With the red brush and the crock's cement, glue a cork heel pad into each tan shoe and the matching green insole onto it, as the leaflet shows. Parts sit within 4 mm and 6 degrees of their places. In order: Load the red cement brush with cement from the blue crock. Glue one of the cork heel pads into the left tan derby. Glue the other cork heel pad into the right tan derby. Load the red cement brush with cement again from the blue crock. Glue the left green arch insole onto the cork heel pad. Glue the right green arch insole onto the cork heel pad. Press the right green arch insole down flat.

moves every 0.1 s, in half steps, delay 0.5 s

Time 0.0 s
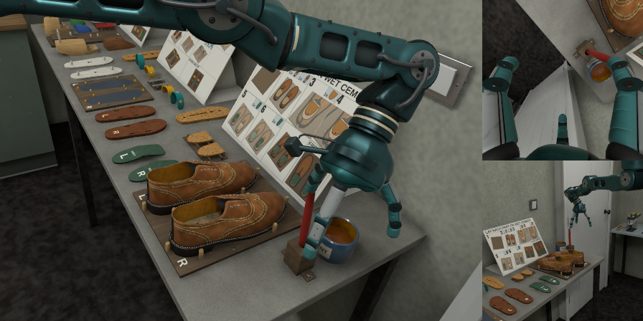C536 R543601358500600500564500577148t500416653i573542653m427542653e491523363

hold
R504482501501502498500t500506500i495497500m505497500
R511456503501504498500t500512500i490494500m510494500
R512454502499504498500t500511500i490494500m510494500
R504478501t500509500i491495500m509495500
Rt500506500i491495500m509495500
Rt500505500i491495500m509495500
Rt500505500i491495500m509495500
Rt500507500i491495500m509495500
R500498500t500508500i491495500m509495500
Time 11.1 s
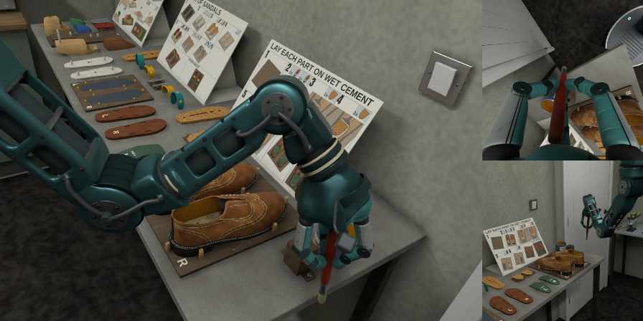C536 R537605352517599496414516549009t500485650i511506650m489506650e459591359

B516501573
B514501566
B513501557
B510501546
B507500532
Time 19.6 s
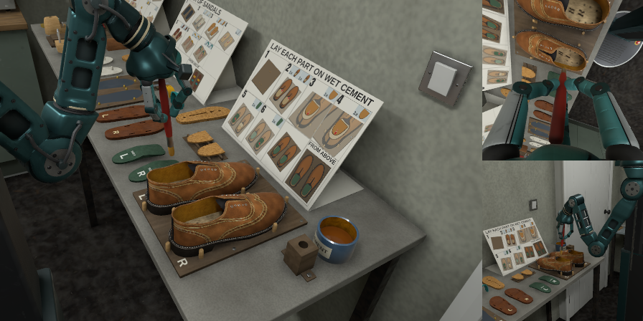C536 R466594420514599509406517472009t500486650i511506650m489506650e421599388

R504572507501500498500
R501552504
R498530501
R485512493499500502500
R471500485496500505500
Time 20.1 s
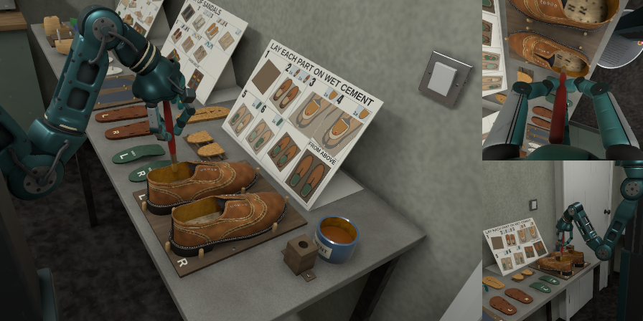C536 R468609421514599509405516473009t500486650i511506650m489506650e413604379

R465496479496500507500
R468496476495500509500
R479498473495500509500
R494498471
R511500476
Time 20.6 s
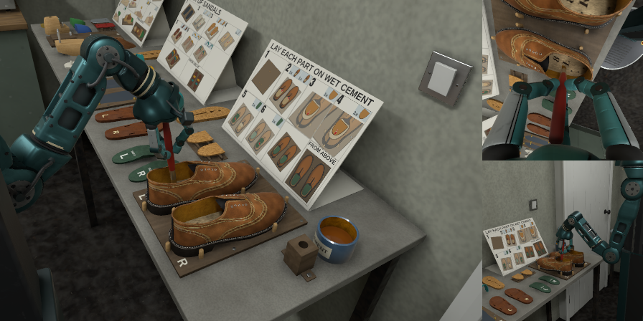C536 R465617420513599508405515472009t500486650i511506650m489506650e407606374

R524500484501500498500
R532502499504500495500
R534502510505500491500
R535502521505500491500
R532500524504500493500
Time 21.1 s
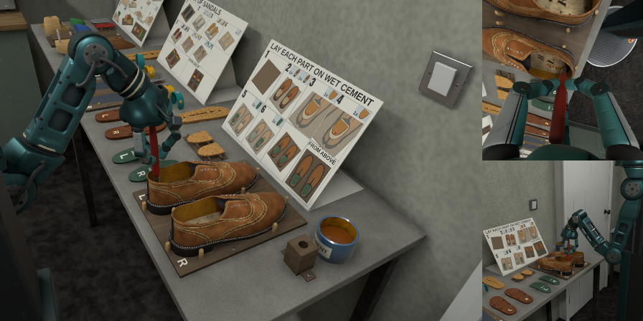C536 R461616413508600505404509472009t500486650i511506650m489506650e406606372

R520490516504500495500
R505474506
R494446498
R493426496
R501428482500504500500
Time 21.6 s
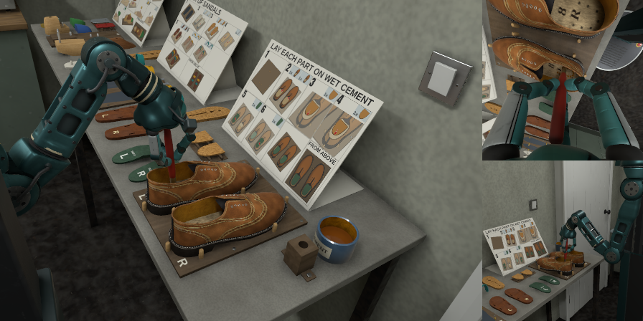C536 R470617416514599509405516472009t500486650i511506650m489506650e409606373

R513444464501510502500
R531468438501518502500
R547488418503524503500
R554502410503526503500
R552510417504524501500
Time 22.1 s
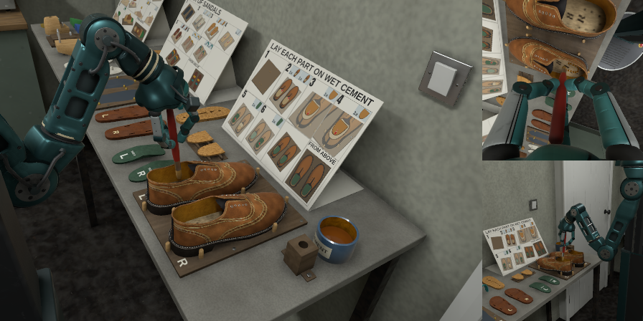C536 R470603415516598510405518474009t500486650i511506650m489506650e416603379

R540530443502518501500
R526552470500510500500
R512568493500504500500
R505570504
R503554505i476487483m524487483
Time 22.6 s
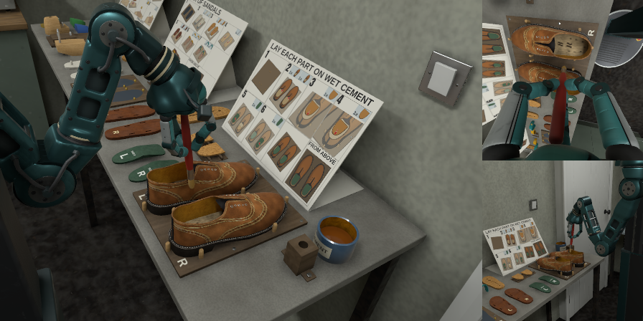C536 R482600395515598510401516493009t500486650i511506650m489506650e424602374

R498534501
R485514493498500501500
R471502485496500505500
R465494479495500509500
R468496476495500509500
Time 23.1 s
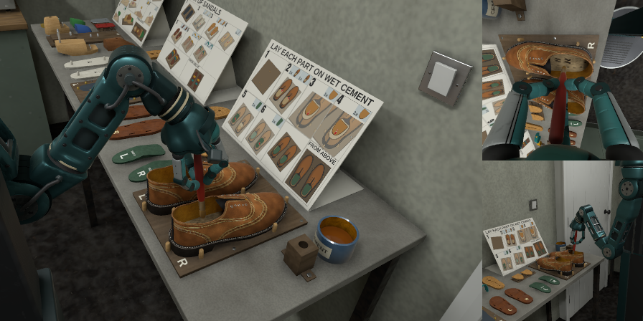C536 R486615392515598510401515498009t500486650i511506650m489506650e415605368

R481496471496500507500
R494498471496500505500
R511498476
R525500487501500498500
R532502499504500495500
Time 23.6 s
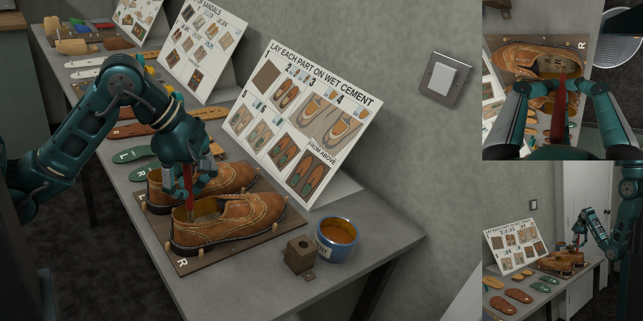C536 R479616388510599507401510497009t500486650i511506650m489506650e411606366

R534504512505500491500
R534504520505500491500
R530500524504500493500
R520490516504500495500
R507474506
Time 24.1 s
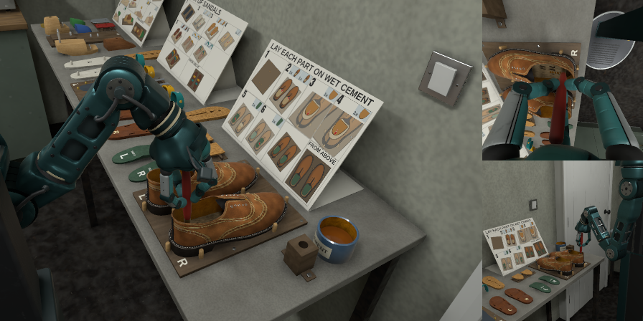C536 R482616384510599506401510497009t500486650i511506650m489506650e413606365

R496448499
R494428498500502500500
R512422495499504502500
R538428493497506503500
R570446488496510507500
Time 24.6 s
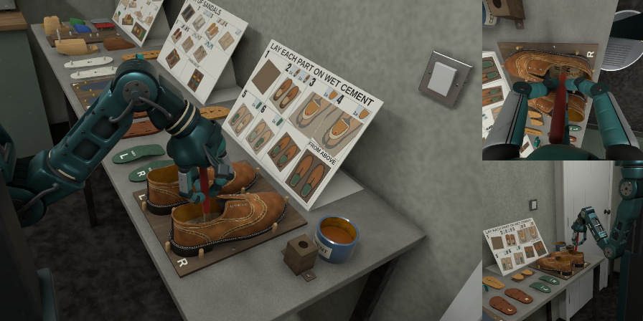C536 R489614388515598509401515498009t500486650i511506650m489506650e416605367

R596464485495514509500
R612480481497516511500
R614490482497516510500
R612506481496516507500
R608522482496516507500
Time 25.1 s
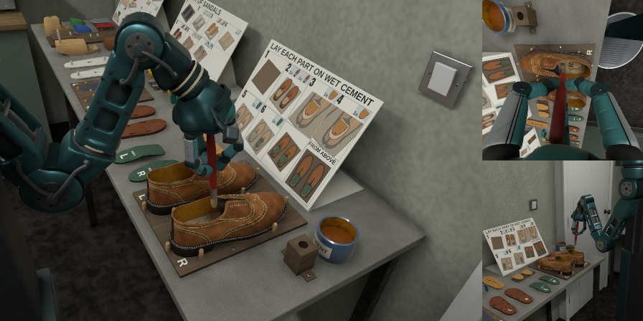C536 R498596386512599507401512503009t500486650i511506650m489506650e435597372

R601540484496514507500
R590552485496512505500
R568546489497510503500
R544532492
R520516498499502498500
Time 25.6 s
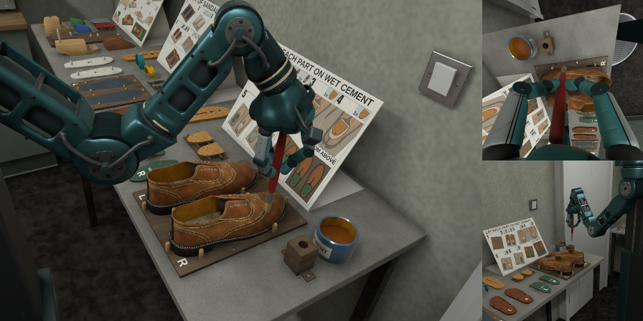C536 R524596381504600503401503516009t500486650i511506650m489506650e455581372

R504506499
hold
hold
R499506502
R501512502
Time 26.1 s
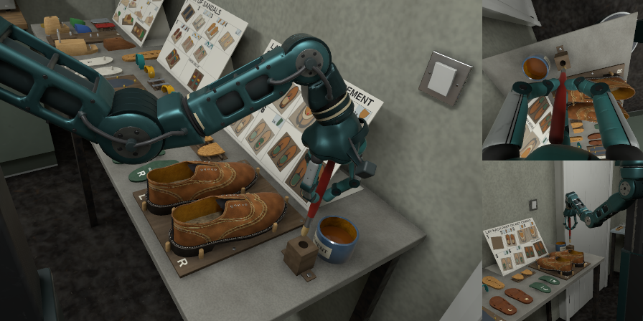C536 R540605378499600500403499523009t500486650i511506650m489506650e463573372

R501522502
R499530502
R498540501
R498548499
R500552500
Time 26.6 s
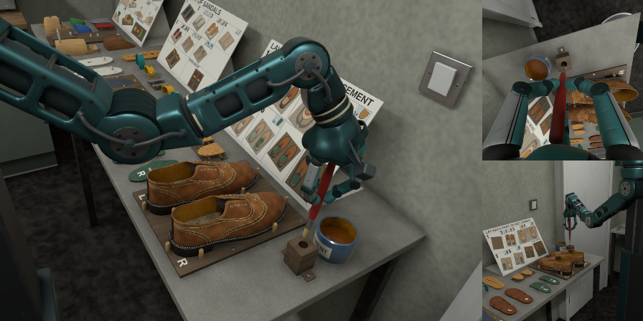C536 R540607379500600500403500523009t500486650i511506650m489506650e462574372

R500550500
R500538500
R500524500
R500510500
R500504500
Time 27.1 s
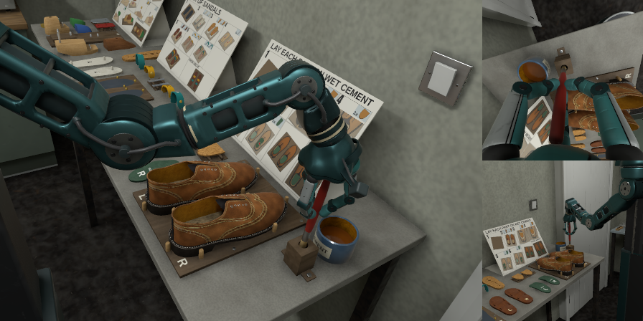C536 R540617379500600500403500523009t500486650i511506650m489506650e460577372

hold
hold
Rt500516491i482490488m519490488
Rt500506498i493496497m507496497
Rt500499500i501500500m499500500
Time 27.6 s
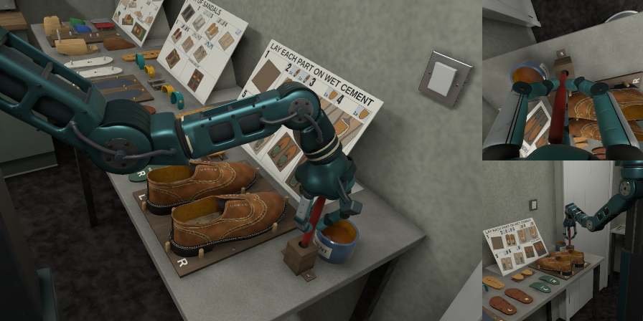C536 R540623379500600500403500523009t500486650i511506650m489506650e459578371

Rt500499500
Rt500499499i501501499m499501499
Rt500498499i502501499m499501499
Rt500494500i506504500m494504500
Rt500486501i513508502m487508502
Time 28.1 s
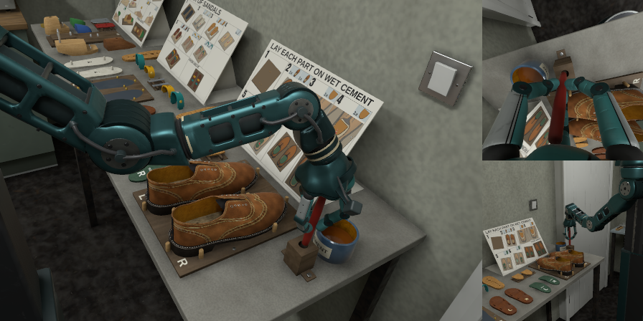C536 R540623379500600500403500523013t500484651i512507650m488507651e459578371

Rt500482501i517510502m483510502
Rt500480501i518511502m481511502
Ri514508501m486508501
hold
hold
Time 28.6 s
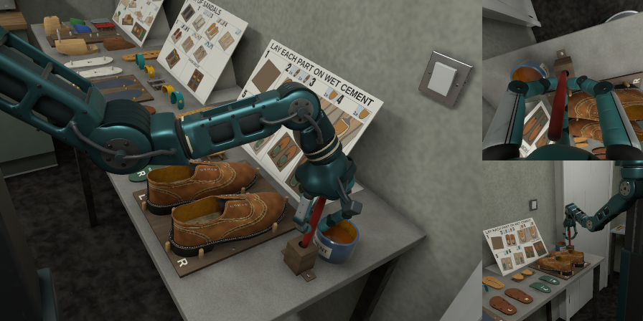C536 R540623379500600500403500523026t500477651i518510650m482510650e459578371

Ri502501500m498501500
hold
hold
hold
hold
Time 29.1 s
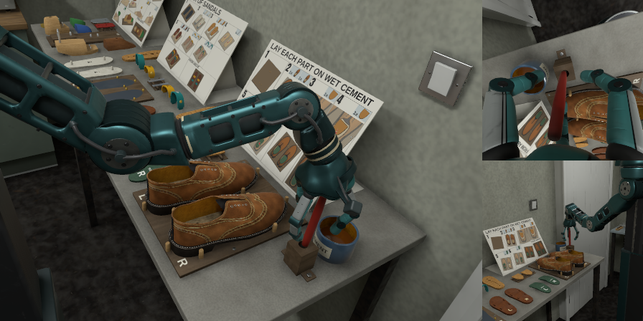C536 R540623379500600500403500523069t500457652i537521652m463521652e459578371

R500498500
R500486500
R500468500
R498442499
R498422499
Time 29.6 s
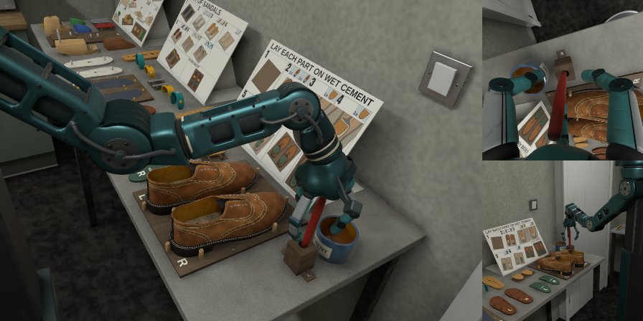C536 R540623379500600500403500523070t500457652i537522652m462522652e459578371

R497412503
R493416510500498500500
R484442531501494496500
R475474555502490494500
R464506579502486492500
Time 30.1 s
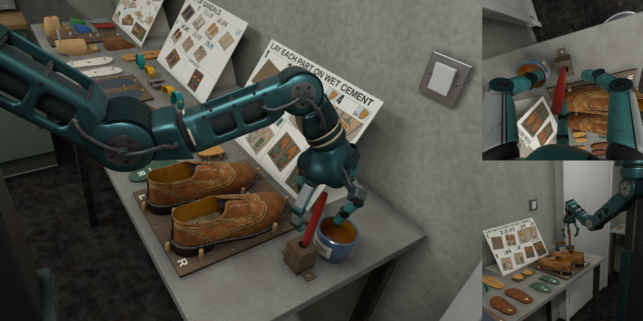C536 R540612379501600500403501523070t500457652i537522652m462522652e460576372

R457524594502482488500
R454534597502482488500
R454536599502482488500
R454536597503480489500
R454534597503480489500
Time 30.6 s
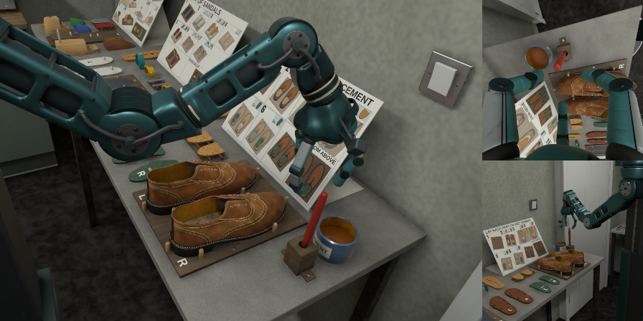C536 R534601392506600502401506515070t500457652i538522652m462522652e459576377

R456534598503482489500
R456534599502482488500
R454534599502480488500
R454534597502480488500
R454534597503480489500
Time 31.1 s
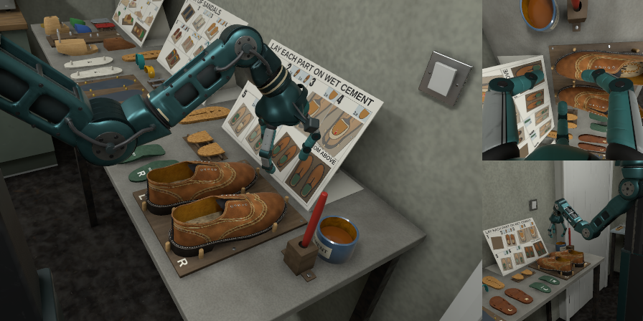C536 R522610418517598505401517498070t500457652i537522652m462522652e445586386

R454534597504482487500
R456534598504482487500
R456534598502480488500
R456534598502480488500
R454534597503480489500
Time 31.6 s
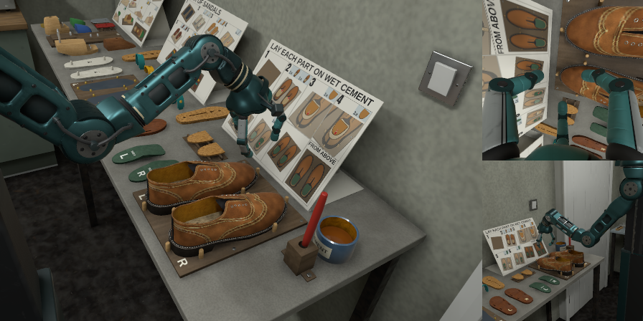C536 R512618442525596510405526483070t500457652i537522652m462522652e434591393

R454534597503480489500
R457532596504482487500
R457530594504482487500
R460528586503482489500
R470522564502486492500
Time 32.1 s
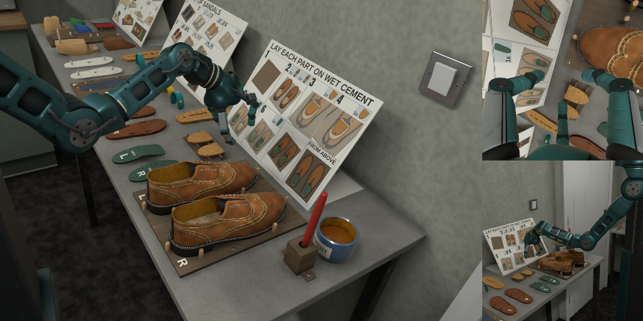C536 R500628468534593516413537467070t500457652i538522652m462522652e426591401

R482514540501492496500
R492506521501496498500
R496502505
hold
hold
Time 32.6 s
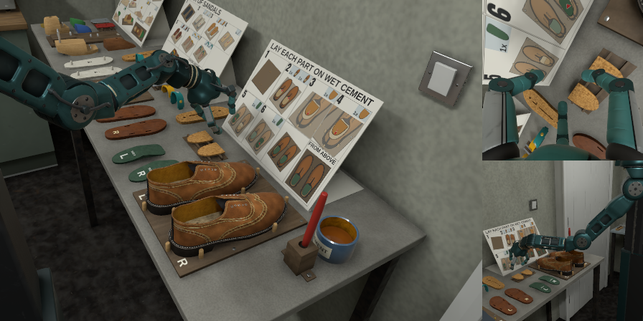C536 R490635492540588524424547455070t500457652i538522652m462522652e422585411

R500506500
R498516499
R496528499500498500500
R496536501
R496536499
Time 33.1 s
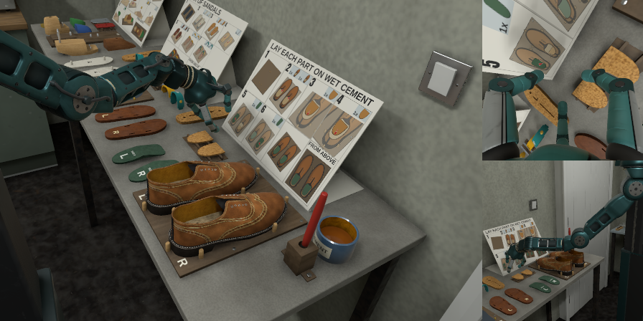C536 R489636493540588525425547454070t500457652i538522652m462522652e422583413

R498532499
R498524499
R499514502t500502500i498499500m502499500
Rt500504500i496498500m504498500
R499504498t500504500i496498500
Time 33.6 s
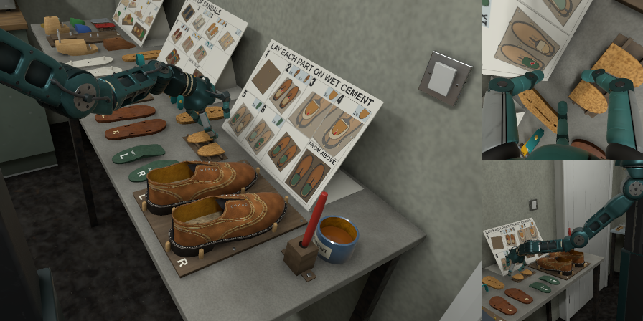C536 R488643493540588525425547454070t500457652i538522652m462522652e423582414

R499502498t500504500i496498500m504498500
R499502498t500504500i497498500m504498500
Rt500502499i497498499m504498499
Rt500505499i492495498m509495498
Rt500508498i487493496m514492496
